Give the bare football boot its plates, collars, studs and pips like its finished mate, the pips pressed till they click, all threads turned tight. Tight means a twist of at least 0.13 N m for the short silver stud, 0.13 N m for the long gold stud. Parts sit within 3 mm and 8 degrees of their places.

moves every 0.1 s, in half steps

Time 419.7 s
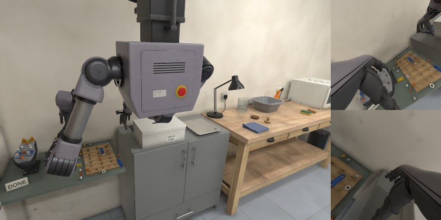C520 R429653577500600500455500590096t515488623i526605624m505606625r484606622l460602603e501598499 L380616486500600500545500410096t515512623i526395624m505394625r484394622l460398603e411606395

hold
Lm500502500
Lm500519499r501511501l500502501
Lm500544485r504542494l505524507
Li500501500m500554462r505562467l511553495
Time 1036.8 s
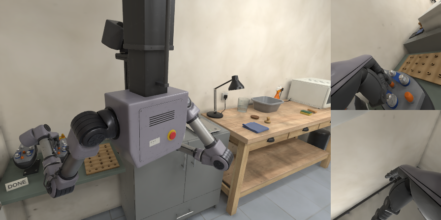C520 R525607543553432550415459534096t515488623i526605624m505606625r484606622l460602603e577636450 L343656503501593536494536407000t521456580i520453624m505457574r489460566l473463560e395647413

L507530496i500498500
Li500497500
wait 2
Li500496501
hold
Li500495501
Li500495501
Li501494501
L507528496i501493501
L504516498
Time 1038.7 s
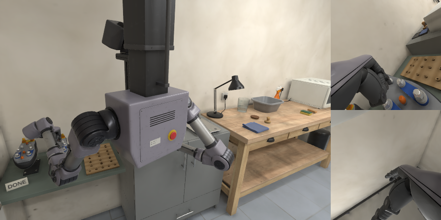C520 R526607543553432550415459534096t515488623i526605624m505606625r484606622l460602603e577636450 L341651515502594534494534406000t521456580i520453624m505457574r489460566l473463560e394642428

L493512550
L495514523
L498514508
L500514500
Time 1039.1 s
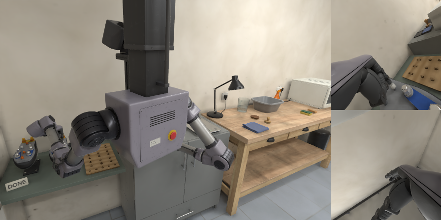C520 R526607543553432550415459534096t515488623i526605624m505606625r484606622l460602603e577636450 L339654522502594534494534406000t521456580i520453625m505457574r489460566l473463560e394639434

L501514497
L501514497
L502518495
L505526493
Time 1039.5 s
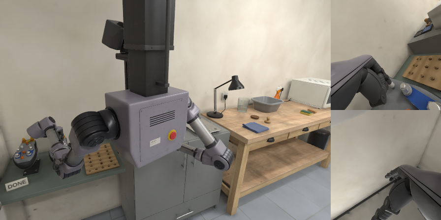C520 R526607543553432550415459534096t515488623i526605624m505606625r484606622l460602603e577636450 L339655522502594535494535406000t521456580i520453625m505457574r489460566l473463560e395640433

L504532491
hold
hold
L505530493i500502499
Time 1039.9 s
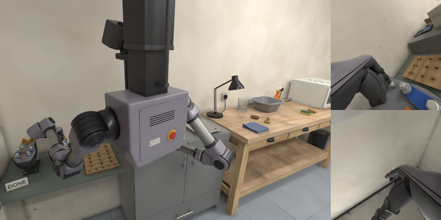C520 R526607543553432550415459534096t515488623i526605624m505606625r484606622l460602603e577636450 L339656522502593536494536407000t521456580i520452625m505457574r489460566l473463560e395640433

hold
hold
Li500500501
hold
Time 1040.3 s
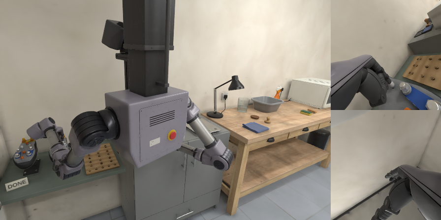C520 R526607543553432550415459534096t515488623i526605624m505606625r484606622l460602603e577636450 L339656522502593536494536407000t521456580i521451625m505457574r489460566l473463560e395640433

L506530490i500501500
L507530487i500504499
L509530491
L511530494i500505498
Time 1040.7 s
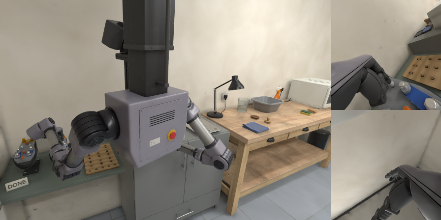C520 R525607543553432550415459534096t515488623i526605624m505606625r484606622l460602603e577636450 L339656521501593536494536407000t521456580i521451625m505457574r489460566l473463560e395641432

hold
L507530492
Li500502499
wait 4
L503516496
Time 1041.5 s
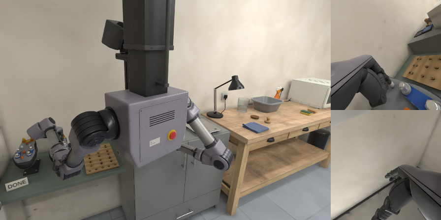C520 R525607543553432550415459534096t515488623i526605624m505606625r484606622l460602603e577636450 L340656522501593536494536407000t521456580i520453624m505457574r489460566l473463560e395641432

L500502500
L500492500i500501500
L497484499i500501500
L490480494i500501500
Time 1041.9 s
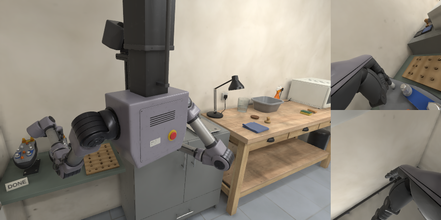C520 R526607543553432550415459534096t515488623i526605624m505606625r484606622l460602603e577636450 L339654522502594534494534406000t521456580i520454624m505457574r489460566l473463560e394639434

L479482491i500499500
L469488485
L463496482
L465506483
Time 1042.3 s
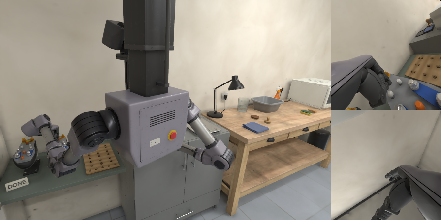C520 R526607543553432550415459534096t515488623i526605624m505606625r484606622l460602603e577636450 L333651519502594534494534406000t521456580i520455624m505457574r489460566l473463560e389636432

L475512488
L487516493
L496516497
L502514499
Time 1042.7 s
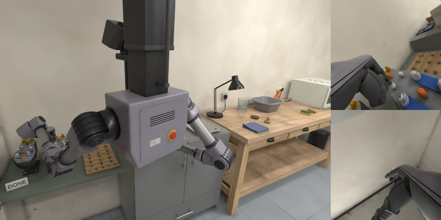C520 R526607543553432550415459534096t515488623i526605624m505606625r484606622l460602603e577636450 L330654517502594534494534406000t521456580i520455624m505457574r489460566l473463560e387635431

L502514499
L503516496
L503520494i500498501
L505526493i500498501
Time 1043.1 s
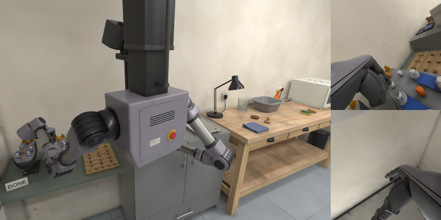C520 R526607543553432550415459534096t515488623i526605624m505606625r484606622l460602603e577636450 L330655517502594535494535407000t521456580i520454624m505457574r489460566l473463560e388636430

L507532492i500498501
L507534492
hold
hold
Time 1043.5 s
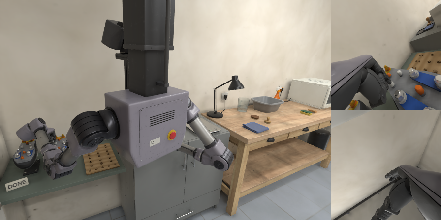C520 R525607543553432550415459534096t515488623i526605624m505606625r484606622l460602603e577636450 L330655517502593536494536407000t521456580i520452625m505457574r489460566l473463560e388637429

hold
hold
L506534499
L506534503i500501500
L506534499
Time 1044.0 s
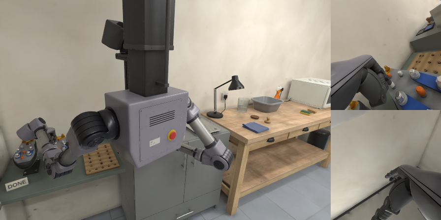C520 R525607543553432550415459534096t515488623i526605624m505606625r484606622l460602603e577636450 L330655518502593536494536407000t521456580i520455624m505457574r489460566l473463560e388636430

L505534493
L510534492i500498501
L511534496
L510534497
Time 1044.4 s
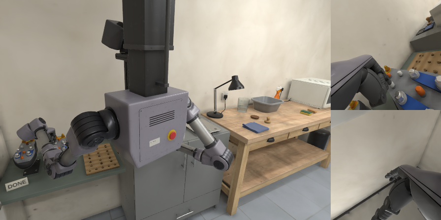C520 R525607543553432550415459534096t515488623i526605624m505606625r484606622l460602603e577636450 L330655517501593536494536407000t521456580i520454624m505457574r489460566l473463560e388637429

L507534496
L507534496i500498501
hold
hold
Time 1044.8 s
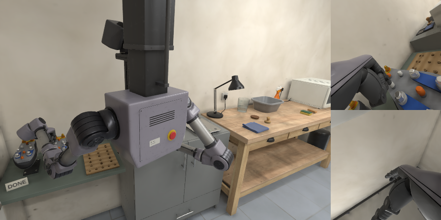C520 R525607543553432550415459534096t515488623i526605624m505606625r484606622l460602603e577636450 L330655517502593536494536407000t521456580i520454624m505457574r489460566l473463560e388637430

Li500498501
hold
Li500497501
hold
hold
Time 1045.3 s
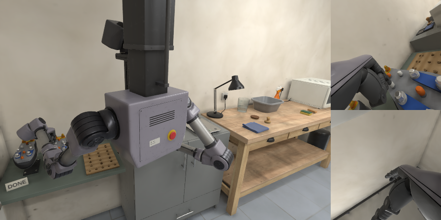C520 R525607543553432550415459534096t515488623i526605624m505606625r484606622l460602603e577636450 L330655517502593536494536407000t521456580i520454624m505457574r489460566l473463560e388637430

L504520498
L502506499i500496501
L501496502
L500488504
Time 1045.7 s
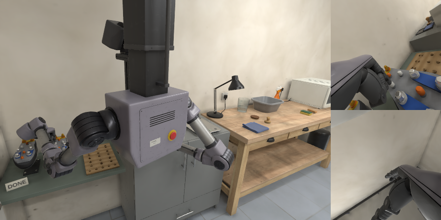C520 R526607543553432550415459534096t515488623i526605624m505606625r484606622l460602603e577636450 L330655517502594534494534406000t521456580i520454624m505457574r489460566l473463560e387636430

L501482513i500495501
L500480525i500497501
L501488538i500498501
L501496547i500499500
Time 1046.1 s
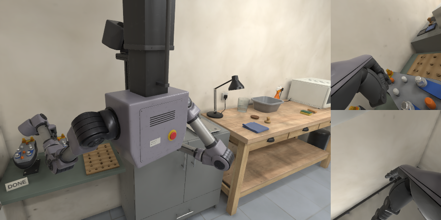C520 R526607543553432550415459534096t515488623i526605624m505606625r484606622l460602603e577636450 L330651522502594534494534406000t521456580i520453625m505457574r489460566l473463560e387633435

L499506544i500501500
L499512530i500501500
L500516516
L501514506
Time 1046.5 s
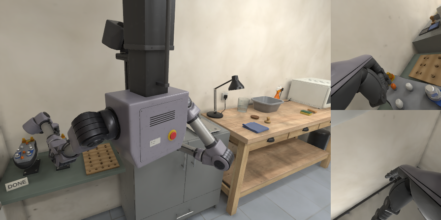C520 R526607543553432550415459534096t515488623i526605624m505606625r484606622l460602603e577636450 L330653529502594534494534406000t521456580i520453624m505457574r489460566l473463560e387629441

L500514500
L501514497
L503516496
L503520494
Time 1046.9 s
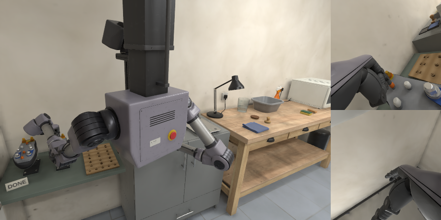C520 R526607543553432550415459534096t515488623i526605624m505606625r484606622l460602603e577636450 L330655529502594535494535406000t521456580i520454624m505457574r489460566l473463560e388630441

L505526493
L507532492i500499500
L507532492
hold
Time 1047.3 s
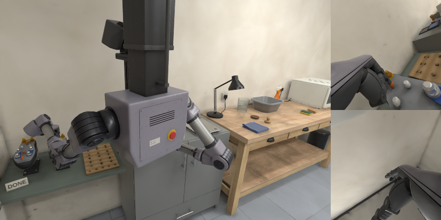C520 R526607543553432550415459534096t515488623i526605624m505606625r484606622l460602603e577636450 L330656529501593536494536407000t521456580i520454624m505457574r489460566l473463560e388631440

Li500498501
Li500497501
Li500498501
Li500499500
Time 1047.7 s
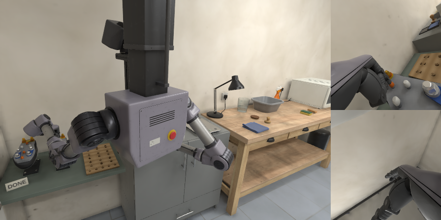C520 R526607543553432550415459534096t515488623i526605624m505606625r484606622l460602603e577636450 L330656529501593536494536407000t521456580i520452625m505457574r489460566l473463560e388631440

hold
Li500501500
L506528494i500502499
L503516496
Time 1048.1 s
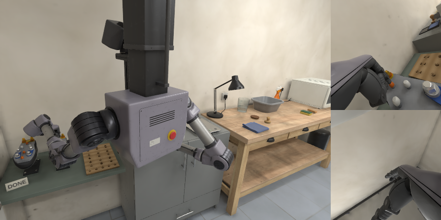C520 R526607543553432550415459534096t515488623i526605624m505606625r484606622l460602603e577636450 L330656529502593536494536407000t521456580i521452625m505457574r489460566l473463560e388631440

L502502499i500501500
L500492500
L500484500i500503499
L499476503i500501500
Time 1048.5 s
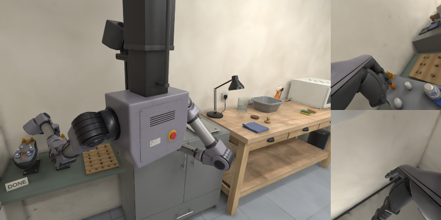C520 R526607543553432550415459534096t515488623i526605624m505606625r484606622l460602603e577636450 L330653529502594534494534406000t521456580i520454624m505457574r489460566l473463560e388629441

L498474501
L500480500
L500488500
hold
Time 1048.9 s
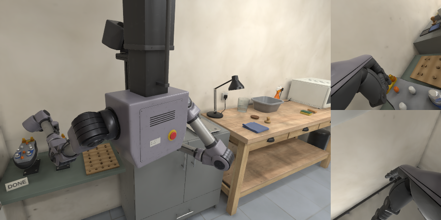C520 R526607543553432550415459534096t515488623i526605624m505606625r484606622l460602603e577636450 L330649529502594534494534406000t521456580i520454624m505457574r489460566l473463560e387628442

hold
hold
hold
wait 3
L500496479499514498500
